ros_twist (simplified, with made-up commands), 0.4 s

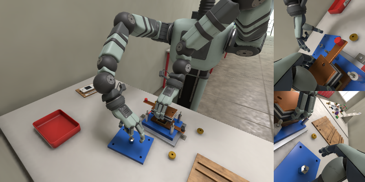R 591 -59 853, 0 0 -100, 5 100 0, 81, tips 12 -11 103, 20 89 104, 5 90 105, -8 34 55. L 437 -9 863, 0 1 -100, -100 9 0, 50, tips 13 -7 105, 18 -71 105, 3 -70 105, -10 -70 102. Base. Camera 853 128 1239, -71 -45 -54, -55 84 2

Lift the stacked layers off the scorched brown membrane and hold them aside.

right_twist: {linear: {x: -0.014, y: 0.005, z: 0.006}, angular: {x: 0.00, y: 0.00, z: -0.13}}
right_gripper: {position: 0.074}
right_thumb: {thumb_x: 0.000, thumb_y: 0.020, thumb_z: 0.003}
right_index: {index_x: 0.001, index_y: -0.019, index_z: 0.003}
right_middle: {middle_x: 0.000, middle_y: -0.012, middle_z: 0.000}
right_ring: {ring_x: 0.000, ring_y: 0.000, ring_z: 0.000}
left_twist: {linear: {x: -0.001, y: 0.000, z: 0.018}, angular: {x: 0.00, y: 0.00, z: 0.00}}
left_gripper: {position: 0.036}
left_thumb: {thumb_x: 0.000, thumb_y: 0.000, thumb_z: 0.000}
left_index: {index_x: 0.000, index_y: 0.000, index_z: 0.000}
left_middle: {middle_x: 0.000, middle_y: 0.000, middle_z: 0.000}
left_ring: {ring_x: 0.000, ring_y: 0.000, ring_z: 0.000}
cmd_vel: {linear: {x: 0.000, y: 0.000}, angular: {z: 0.000}}
